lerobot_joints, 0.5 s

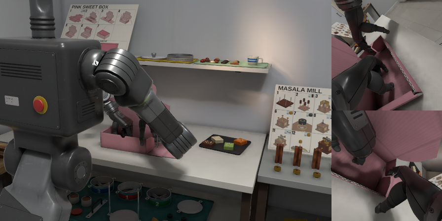R joints 38 20 -53 106 14 -104 50, 439 -104 51, -17 -19 -97, 99 -7 -16, 96, tips 15 -14 122, 20 107 123, 5 109 124, -13 108 120, -28 106 101. L joints 61 30 -80 82 90 -52 -47, 463 41 18, 4 1 -100, -3 100 0, 22, tips 15 -20 125, 15 -71 125, 7 -44 74, -10 -40 66, -21 -39 59. Torso joints 374. Base. Camera -727 -688 536, 88 39 -26, 41 -91 2
{"right_j1.pos": 38.3, "right_j2.pos": 19.8, "right_j3.pos": -53.0, "right_j4.pos": 105.6, "right_j5.pos": 13.6, "right_j6.pos": -104.4, "right_j7.pos": 50.3, "right_grip.pos": 100, "right_thumb_x.pos": 15.1, "right_thumb_y.pos": -13.8, "right_thumb_z.pos": 122.0, "right_index_x.pos": 20.4, "right_index_y.pos": 106.6, "right_index_z.pos": 123.2, "right_middle_x.pos": 4.7, "right_middle_y.pos": 109.0, "right_middle_z.pos": 124.2, "right_ring_x.pos": -12.7, "right_ring_y.pos": 108.2, "right_ring_z.pos": 120.5, "right_little_x.pos": -28.1, "right_little_y.pos": 106.2, "right_little_z.pos": 100.9, "left_j1.pos": 61.0, "left_j2.pos": 29.8, "left_j3.pos": -80.0, "left_j4.pos": 82.5, "left_j5.pos": 90.0, "left_j6.pos": -52.3, "left_j7.pos": -46.8, "left_grip.pos": 23, "left_thumb_x.pos": 15.4, "left_thumb_y.pos": -20.0, "left_thumb_z.pos": 124.6, "left_index_x.pos": 15.5, "left_index_y.pos": -71.0, "left_index_z.pos": 125.0, "left_middle_x.pos": 6.5, "left_middle_y.pos": -43.8, "left_middle_z.pos": 74.4, "left_ring_x.pos": -9.6, "left_ring_y.pos": -40.5, "left_ring_z.pos": 66.3, "left_little_x.pos": -21.5, "left_little_y.pos": -39.4, "left_little_z.pos": 59.5, "t1.pos": 373.9, "forward.pos": 0.0, "left.pos": 0.0, "turn_left.pos": 0.0}

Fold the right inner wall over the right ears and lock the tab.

{"right_j1.pos": 35.0, "right_j2.pos": 25.2, "right_j3.pos": -45.2, "right_j4.pos": 112.0, "right_j5.pos": 22.3, "right_j6.pos": -97.0, "right_j7.pos": 47.8, "right_grip.pos": 100, "right_thumb_x.pos": 15.2, "right_thumb_y.pos": -13.7, "right_thumb_z.pos": 122.1, "right_index_x.pos": 3.8, "right_index_y.pos": 110.1, "right_index_z.pos": 119.1, "right_middle_x.pos": 15.8, "right_middle_y.pos": 100.5, "right_middle_z.pos": 124.8, "right_ring_x.pos": -12.7, "right_ring_y.pos": 108.3, "right_ring_z.pos": 120.4, "right_little_x.pos": -28.0, "right_little_y.pos": 106.3, "right_little_z.pos": 100.8, "left_j1.pos": 60.3, "left_j2.pos": 29.5, "left_j3.pos": -80.2, "left_j4.pos": 81.4, "left_j5.pos": 90.0, "left_j6.pos": -52.0, "left_j7.pos": -47.8, "left_grip.pos": 23, "left_thumb_x.pos": 15.3, "left_thumb_y.pos": -22.3, "left_thumb_z.pos": 124.6, "left_index_x.pos": 14.7, "left_index_y.pos": -73.5, "left_index_z.pos": 125.9, "left_middle_x.pos": 6.5, "left_middle_y.pos": -43.9, "left_middle_z.pos": 74.6, "left_ring_x.pos": -9.5, "left_ring_y.pos": -40.5, "left_ring_z.pos": 66.4, "left_little_x.pos": -21.2, "left_little_y.pos": -38.7, "left_little_z.pos": 58.7, "t1.pos": 373.5, "forward.pos": 0.0, "left.pos": 0.0, "turn_left.pos": 0.0}
